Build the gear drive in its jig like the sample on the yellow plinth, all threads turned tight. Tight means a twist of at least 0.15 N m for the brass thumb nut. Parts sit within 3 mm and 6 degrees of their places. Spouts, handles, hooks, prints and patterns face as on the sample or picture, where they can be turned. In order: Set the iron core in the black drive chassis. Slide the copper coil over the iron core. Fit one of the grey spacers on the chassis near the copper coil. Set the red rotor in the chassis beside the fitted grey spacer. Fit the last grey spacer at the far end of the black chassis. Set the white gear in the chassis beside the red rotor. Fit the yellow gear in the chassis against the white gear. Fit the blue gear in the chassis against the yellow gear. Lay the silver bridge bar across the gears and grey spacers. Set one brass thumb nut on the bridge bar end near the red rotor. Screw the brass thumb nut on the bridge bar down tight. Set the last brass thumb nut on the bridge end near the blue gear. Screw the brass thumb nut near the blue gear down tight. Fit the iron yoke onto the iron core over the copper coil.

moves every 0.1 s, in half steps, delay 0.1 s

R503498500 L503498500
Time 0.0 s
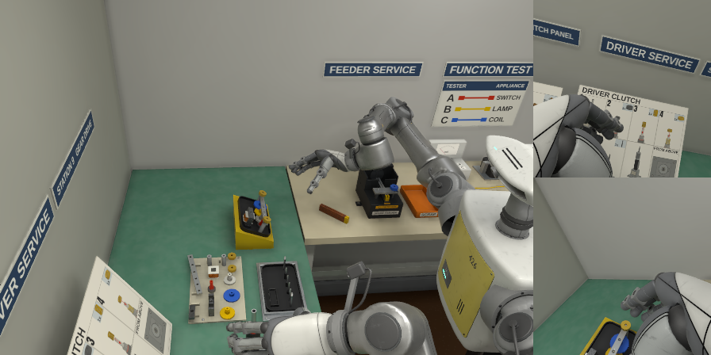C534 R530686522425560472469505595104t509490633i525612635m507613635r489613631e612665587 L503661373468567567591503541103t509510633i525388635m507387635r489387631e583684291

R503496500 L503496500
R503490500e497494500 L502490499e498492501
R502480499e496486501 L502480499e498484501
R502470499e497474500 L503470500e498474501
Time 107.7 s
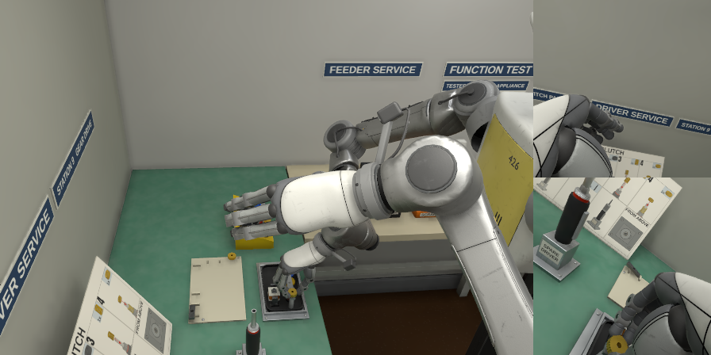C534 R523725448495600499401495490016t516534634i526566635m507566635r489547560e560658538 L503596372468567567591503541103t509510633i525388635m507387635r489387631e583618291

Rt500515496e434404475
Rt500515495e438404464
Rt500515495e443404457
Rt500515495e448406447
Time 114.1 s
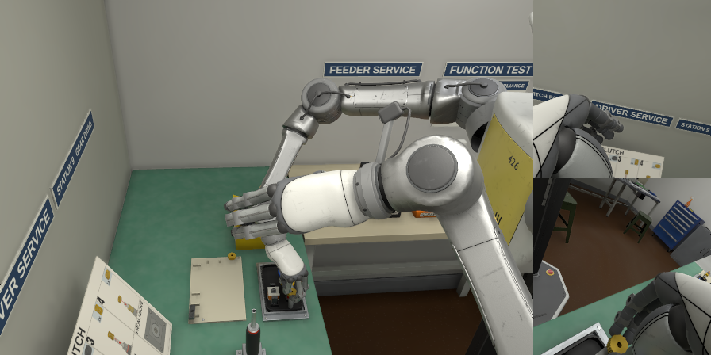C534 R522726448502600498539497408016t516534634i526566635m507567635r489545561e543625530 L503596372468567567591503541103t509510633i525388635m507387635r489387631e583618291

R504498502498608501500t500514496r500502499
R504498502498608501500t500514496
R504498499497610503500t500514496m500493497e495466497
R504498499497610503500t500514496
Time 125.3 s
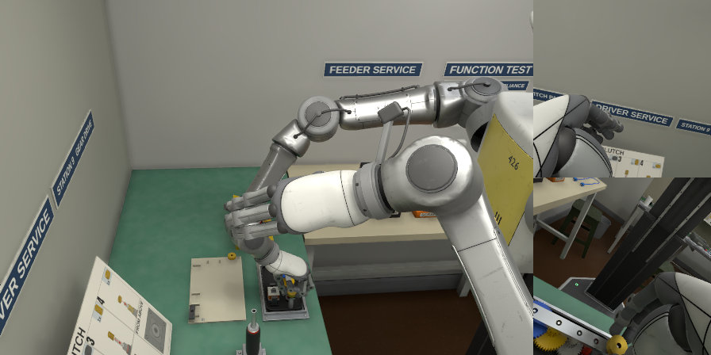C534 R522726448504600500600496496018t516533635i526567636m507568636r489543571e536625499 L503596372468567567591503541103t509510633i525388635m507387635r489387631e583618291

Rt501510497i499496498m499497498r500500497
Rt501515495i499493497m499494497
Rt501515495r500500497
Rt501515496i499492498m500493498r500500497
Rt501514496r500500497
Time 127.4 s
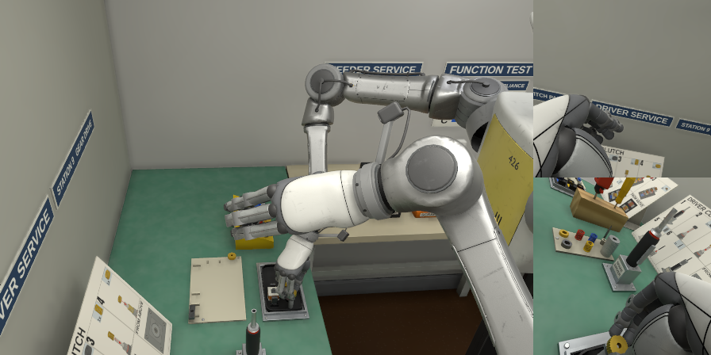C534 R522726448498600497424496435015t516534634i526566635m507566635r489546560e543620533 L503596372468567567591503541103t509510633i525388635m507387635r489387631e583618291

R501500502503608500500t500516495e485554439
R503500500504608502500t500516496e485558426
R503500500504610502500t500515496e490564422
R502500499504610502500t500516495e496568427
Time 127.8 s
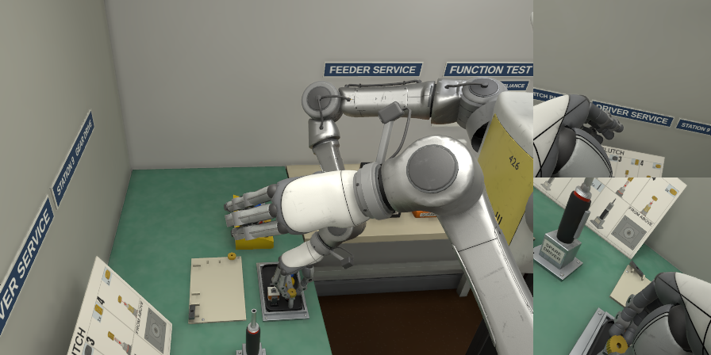C534 R522726448497600499401497517015t516534634i526565635m507566635r489546560e541632520 L503596372468567567591503541103t509510633i525388635m507387635r489387631e583618291

R502500499503600500500t500510497i499496499m500497499
R501500502503570500500t500503500i500499500m500499500e504544455
R501500502501538502500t500499500i500501500m500501500
R501500502501516502500
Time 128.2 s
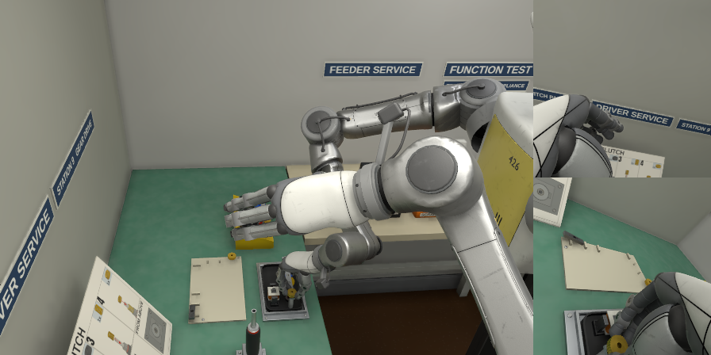C534 R522726448497600501423497564018t516532635i526566636m507567635r489546560e541641512 L503596372468567567591503541103t509510633i525388635m507387635r489387631e583618291

Ri500501500m500501500
Rt500500499i500501500m500501500
Rt500497500i500504500m500504500
Rt499494500i500508500m500506500r500498504
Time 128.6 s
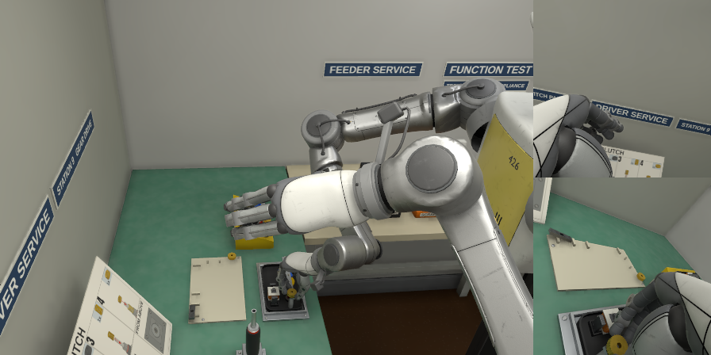C534 R522726448497600502425497566020t515532634i526568636m507568635r489546560e541642511 L503596372468567567591503541103t509510633i525388635m507387635r489387631e583618291

Ri500506500r500497507
Rt500497500r500498508
R501494502500492500500r500499506
R503484503500472500500r500500504
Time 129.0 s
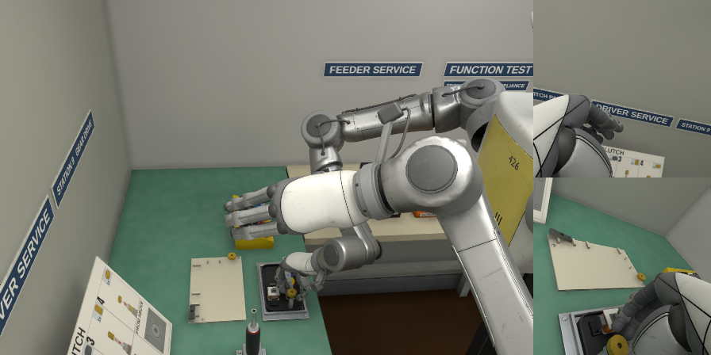C534 R522726448497600502424497565031t515527634i526574636m507574635r489543567e541642511 L503596372468567567591503541103t509510633i525388635m507387635r489387631e583618291

R503478503500444500500r500500503e492452531
R504482502500412500500e493434550
R503490503500390500500e500426568
R504496505500380500500t500501500e508426577
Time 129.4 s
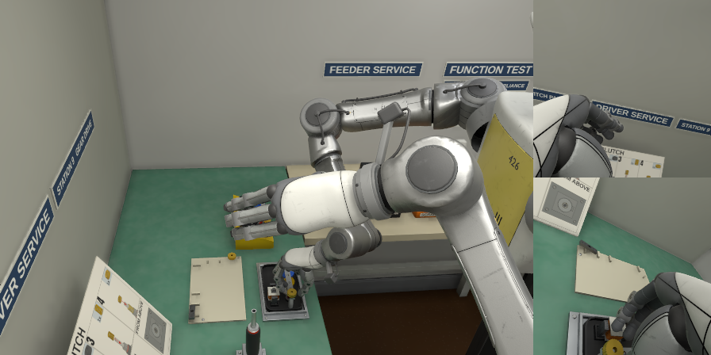C534 R522723448496600501401496513031t515527634i526574636m507574635r489543571e540630521 L503596372468567567591503541103t509510633i525388635m507387635r489387631e583618291

R502498506497378500500e515430576
R501498504497378500500
R501496504499378498500
R501498504499378498500
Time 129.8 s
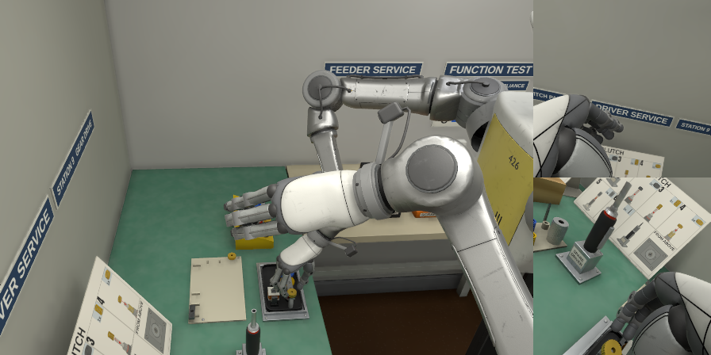C534 R522723448496600499426496433030t515527634i526574636m507574635r489543571e543618534 L503596372468567567591503541103t509510633i525388635m507387635r489387631e583618291

R501498504499376498500
R501500507497376497500
R498498507500378497500
R498498504500380497500e480530449
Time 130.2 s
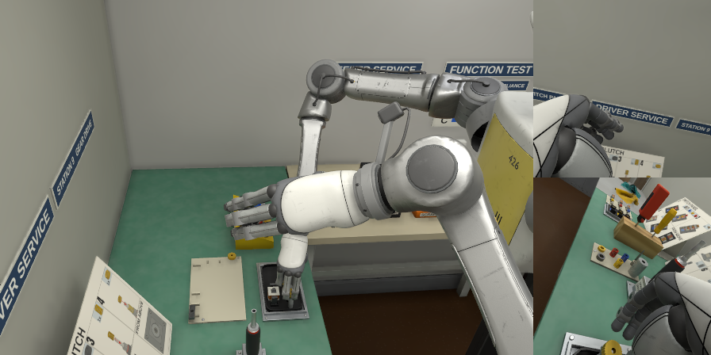C534 R523723448499600497494497400030t515527634i526574636m507574635r489543571e544618536 L503596372468567567591503541103t509510633i525388635m507387635r489387631e584618291

R497498500500378497500
R500498500500378497500
R500496497500378497500
R500498497502378499500
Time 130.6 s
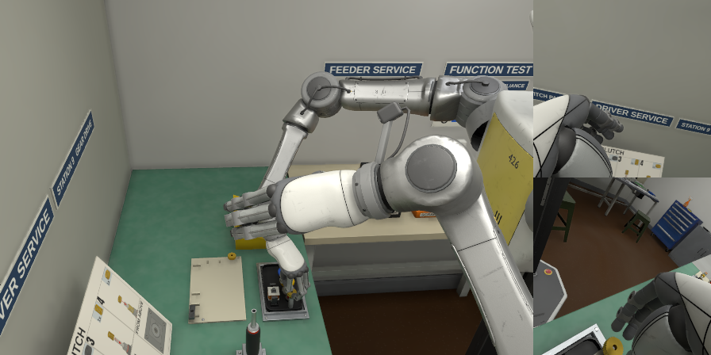C534 R522723449502600497580497440030t515527634i526574636m507574635r489543571e538622518 L503596372468567567591503541103t509510633i525388635m507387635r489387631e584618291

R500502497502390499500
R500512497503422500500
R502516499503456500500t500502500i500497500m500498500
R504510502t501505500i500495500m500494500
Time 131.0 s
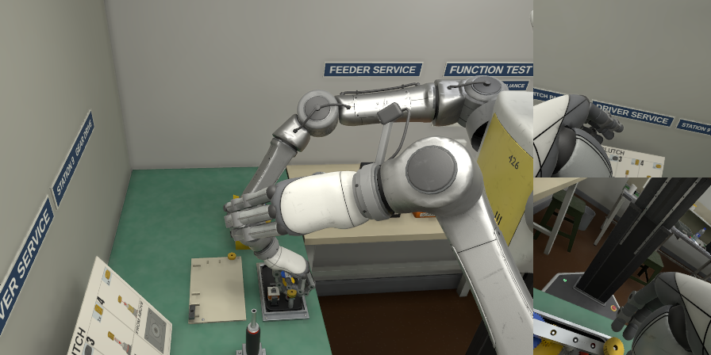C534 R522725448503600499600497491030t515528634i526574636m507574635r489543571e536625500 L503596372468567567591503541103t509510633i525388635m507387635r489387631e583618291

Ri500495500m500495500
R504498502500500500500t501504500i500494500m500495500
R503498500500506500500t501504500i500494500m500495500
R503498500500526500500t501504500m500501500
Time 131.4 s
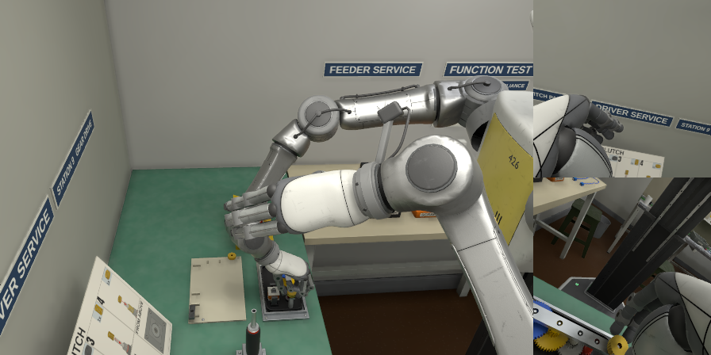C534 R522726448504600500600496495019t516532634i526567636m507569635r489543571e536625499 L503596372468567567591503541103t509510633i525388635m507387635r489387631e584618291

R501500502500550500500t500504499i499498499m500498499
R501500504498578501500t501510497i499496498m500496498r500500497
R502500506498598501500t501512496i499495498m500494498e516498599
R502498506498608501500t501510497i499494498r500500497
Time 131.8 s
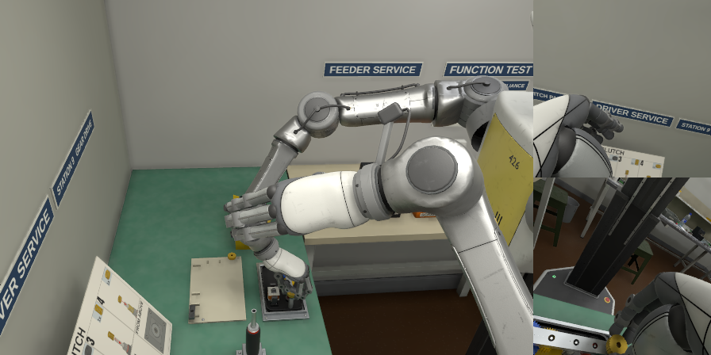C534 R522726448503600499589497454016t516534634i526567635m507568635r489543570e538625514 L503596372468567567591503541103t509510633i525388635m507387635r489387631e583618291

R503498503497610500500t500511497i498493498r500500497
R504498502497610500500t501512496m499493497r500500497
R504498502498610501500t501513496i498492497r500500497
R504498502498608501500t501513496r500501497
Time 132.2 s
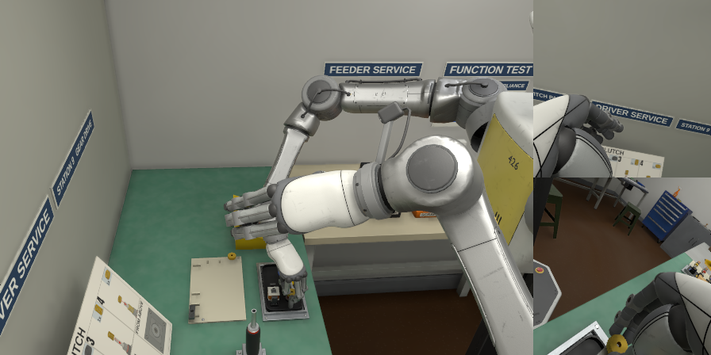C534 R522726448501600498530497405016t516535634i525566635m507567635r489543566e544623533 L503595372468567567591503541103t509510633i525388635m507387635r489387631e584618291

R503498500498608501500t500513496m500495498r500501497
R503498500498610501500t500513496i499493498r500501497
R503498500498610501500t500513496
R502498499500610503500t500513496r500501498
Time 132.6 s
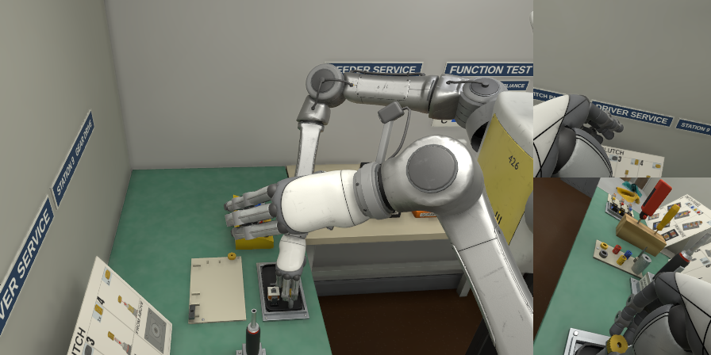C534 R522726448500600497454497411015t516535634i526566635m507567635r489545562e544618536 L503596372468567567591503541103t509510633i525388635m507387635r489387631e583618291

R503498500500608503500t500513496
R503498500503608503500t500514496r500502499e487548453
R503500500503608503500t500514496e485558439
R502500499503608503500t500514496e486560431
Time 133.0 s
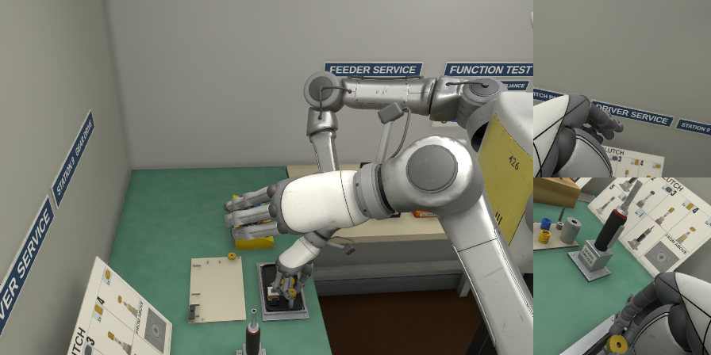C534 R522726448497600498405497469016t516534634i526566635m507566635r489546560e542627528 L503595372468567567591503541103t509510633i525388635m507387635r489387631e583618291

R502500499503610500500t500514496
R502498499503610500500t500514496e499572428
R502498499503600500500t500509497i499496499m500497499
R501498502504570502500t500502500i500499500m500499500e504544452
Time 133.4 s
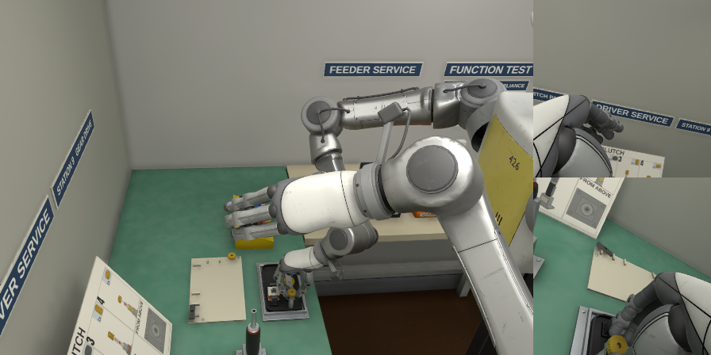C534 R522726448498600500411498545016t516534634i526566635m507566635r489547560e542641515 L503596372468567567591503541103t509510633i525388635m507387635r489387631e583618291

R501498502501538502500t500499500i500501500m500501500
R501498502501516502500
Ri500501500m500501500
Rt500500499i500502500m500501500
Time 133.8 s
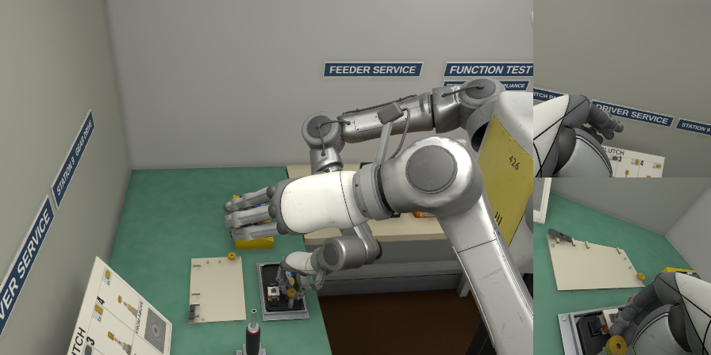C534 R522726448497600502425497567019t515532634i526567635m507568635r489547560e542644512 L503596372468567567591503541103t509510633i525388635m507387635r489387631e583618291

Rt500497500i500504500m500504500
Rt499495500i500507500m500505500r500498504
Ri500505500m500505500r500499505
Rr500499506
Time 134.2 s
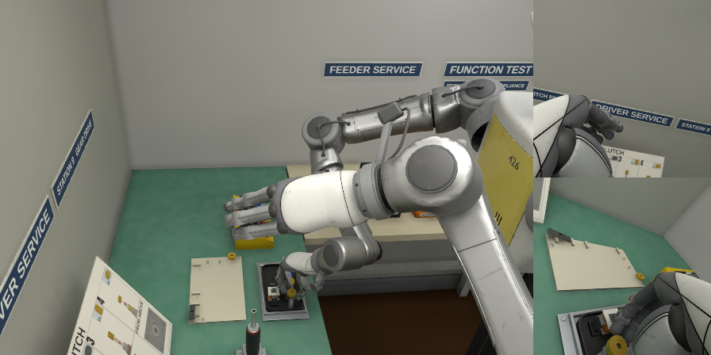C534 R522726448497600502425496566029t515528634i526573635m507572635r489545564e542644511 L503596372468567567591503541103t509510633i525388635m507387635r489387631e583618291

R501496502500494500500r500499506
R503486500500474500500
R504480502500450500500r500498504e490454529
R503482503500422500500r500499502e490436547
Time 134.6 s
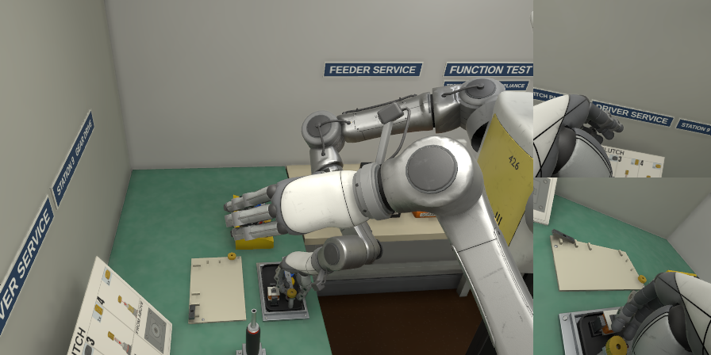C534 R522724448497600502418496557030t515527634i526574635m507574635r489544569e541639514 L503596372468567567591503541103t509510633i525388635m507387635r489387631e583618291

R501490504500400500500e496430561
R504496505499392498500e504428573
R504498505497390500500
R504498505497390500500e517442570
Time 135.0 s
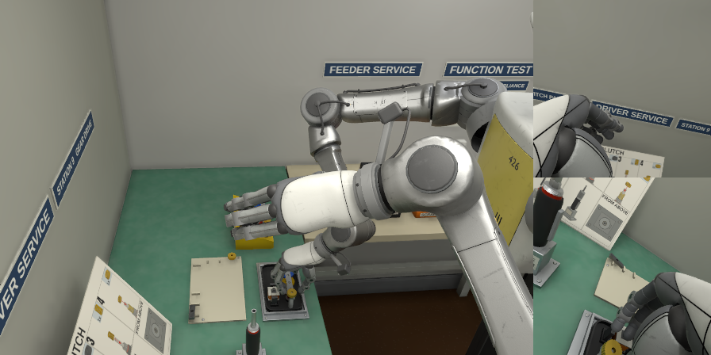C534 R522723448496600501400496491031t515527634i526574635m507574635r489543571e542626527 L503596372468567567591503541103t509510633i525388635m507387635r489387631e583618291

R501498504499390498500
R503498503499390498500e515454545
R501498504497390497500
R500498506499390498500
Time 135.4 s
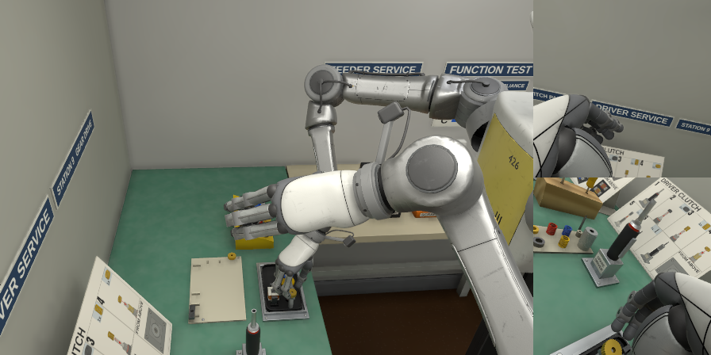C534 R523723448497600498436496423031t515527634i526574635m507574635r489543571e544616536 L503596372468567567591503541103t509510633i525388635m507387635r489387631e583618291

R500498506499390498500
R501498504500390497500
R500498503500392497500
R497498500500392497500
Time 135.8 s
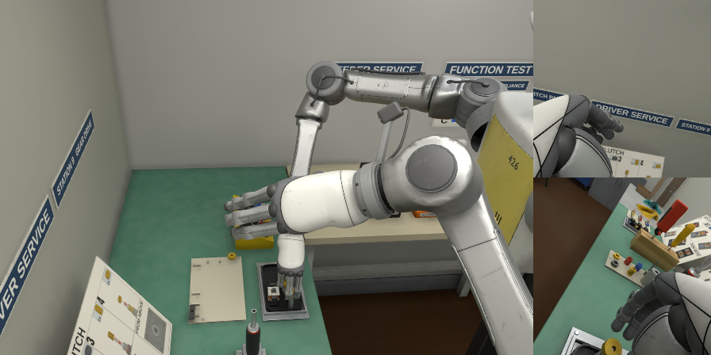C534 R522723449499600497510497401031t515527634i526574635m507574635r489543571e543619534 L503596373468567567591503541103t509510633i525388635m507387635r489387631e583618291

R497498500500392497500
R499496498500390497500
R500498497500390497500
R500500497502392499500
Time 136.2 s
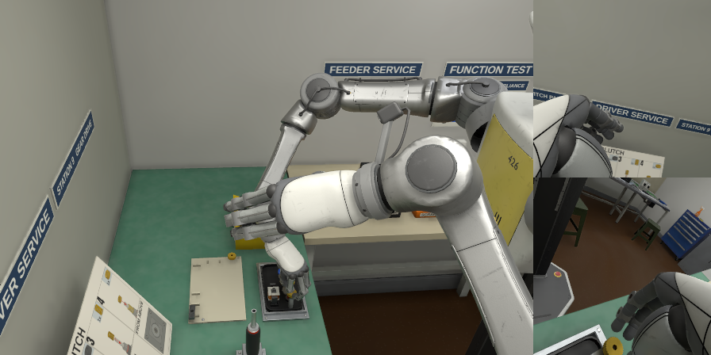C534 R522723449502600497577497437031t515527634i526574635m507574635r489543571e538622516 L503596372468567567591503541103t509510633i525388635m507387635r489387631e583618291

R502504499503400500500
R502510499503430500500
R503514500502460499500t500502500i500498500m500499500
R504510502t501506500i500495500m500495500
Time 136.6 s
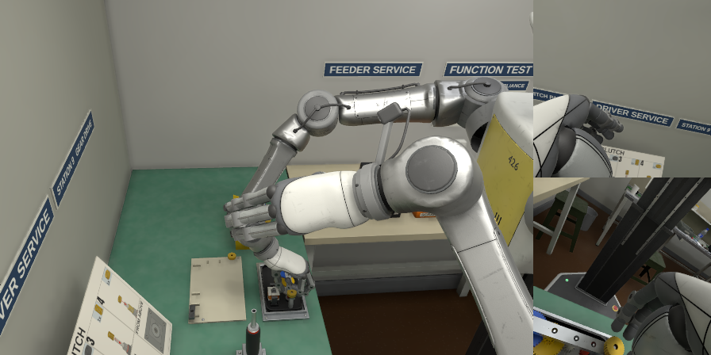C534 R522725448503600499600497491031t515527634i526574635m507574635r489543571e536625500 L503596372468567567591503541103t509510633i525388635m507387635r489387631e583618291

Rt501509500m500492500
R503498500501500502500t501504500i500495500m500496500
R503498500t501503500i500495500m500501500
Rt500500499i499500500m500499500
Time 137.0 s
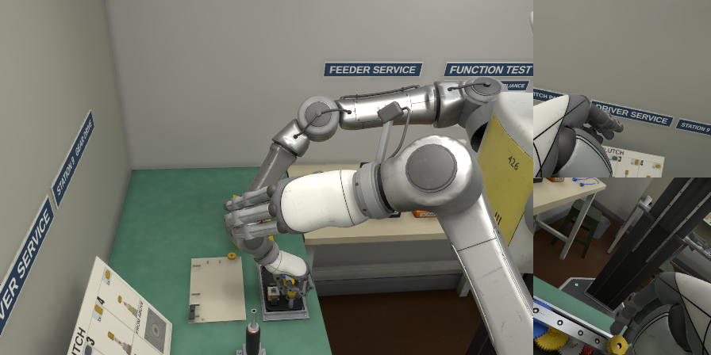C534 R522726448503600500600497496019t516533634i526568635m507569635r489543571e535625498 L503596372468567567591503541103t509510633i525388635m507387635r489387631e583618291

Rt500505499i499499499m500496499r500500499
Rt500507498i499498499m500495499r500500497
Rt500507499i500497499
Rt500508498i500496499r500500497
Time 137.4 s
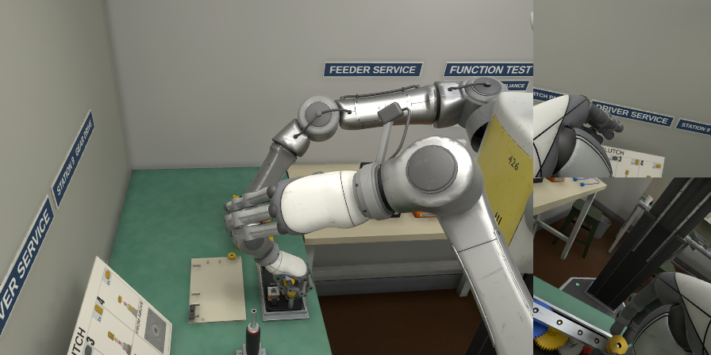C534 R522726448503600500600497495017t516534634i525568635m507568635r489543569e535625498 L503596372468567567591503541103t509510633i525388635m507387635r489387631e583618291

R503498500500506500500t500509498m500495498r500500497
R504498502500526500500t500509497i499496499r500500497
R503500503498550501500t500510497i499495499m500494498r500500497
R501500504498578501500t500511497r500501497e509502576
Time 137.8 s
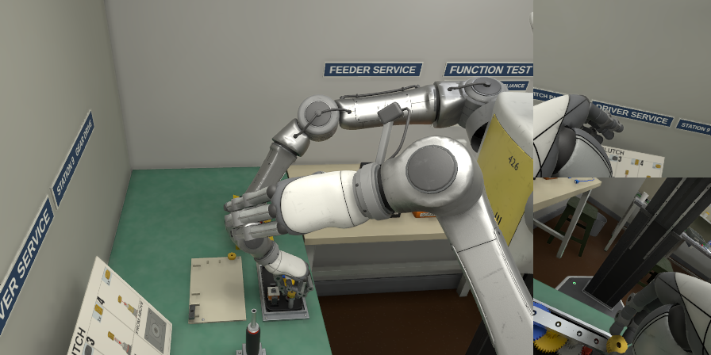C534 R522726448503600500597497478016t516535634i526567635m507568635r489543565e536625504 L503596372468567567591503541103t509510633i525388635m507387635r489387631e583618291

R502500506498598501500t500511497i499495498r500501497
R504500505497606500500t501512496i499494498m499493497
R503500503497608500500t501514496i499493498m499492497r500501498
R503500503498608501500t501514496
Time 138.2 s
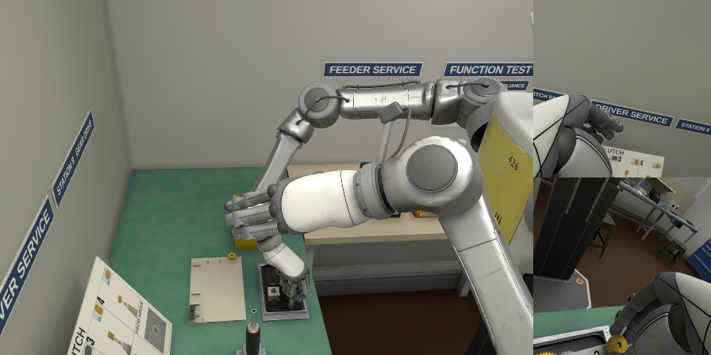C534 R522726448502600498566497425016t516535634i526567635m507567635r489544562e540624524 L503596372468567567591503541103t509510633i525388635m507387635r489387631e583618291

R503498503498608501500t501514496r500501499
R504498502498608501500t500514496r500502499
R503500500498608501500t500514496
R503500500498608501500t500514496
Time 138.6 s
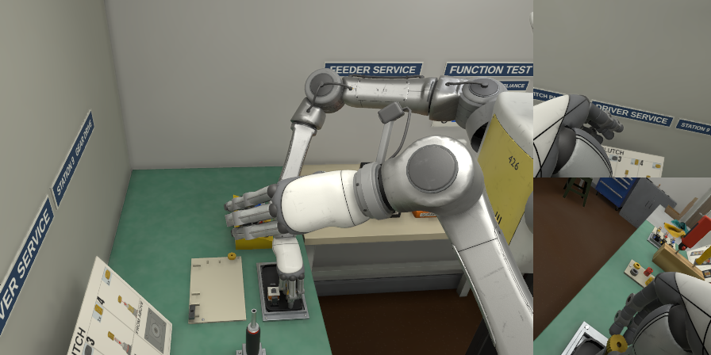C534 R522726448500600497494498400015t516535634i526567635m506567635r489546560e545620537 L503596372468567567591503541103t509510633i525388635m507387635r489387631e583618291

R503498500498608501500t500514496e499496498
R503500500500608503500t500514495
R503500500500608503500t501515495m500494498e489530468
R501500502503608503500t500515495
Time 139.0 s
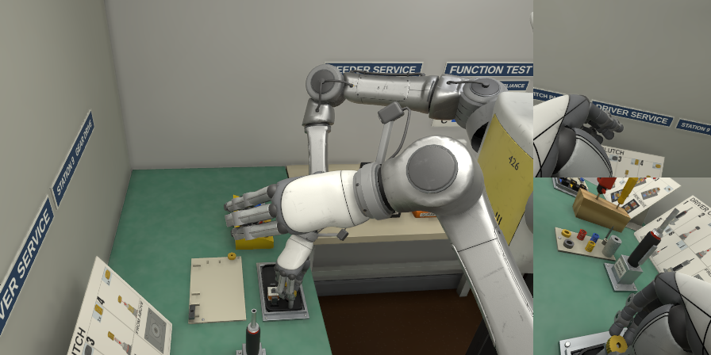C534 R523726448498600497419497441015t516535634i526566635m506567635r489547560e544622534 L503596372468567567591503541103t509510633i525388635m507387635r489387631e583618291

R500500500503608503500t500514496e485554442
R502500499503606503500t500515495
R502500499501606502500t500515495e492568428
R500500500503608500500t500515495
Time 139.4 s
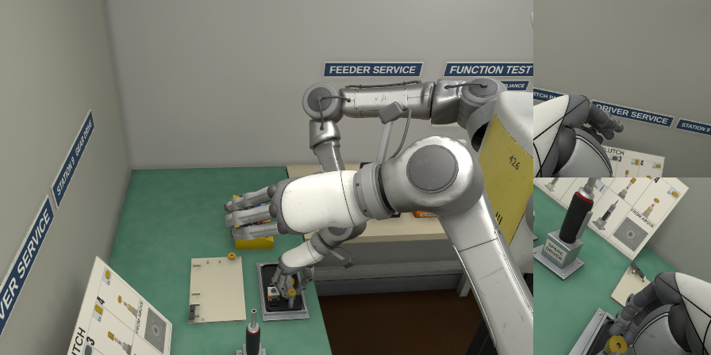C534 R523726448497600499400497504015t516535634i526566635m506567635r489547560e542634523 L503596372468567567591503541103t509510633i525388635m507387635r489387631e583618291

R500500500503598500500t500510497i499496499m500496498e502564431
R500500500504570502500t500503500i500499500m500499500
R501500502501540502500t500499500i500501500m500501500
R501498502501516502500
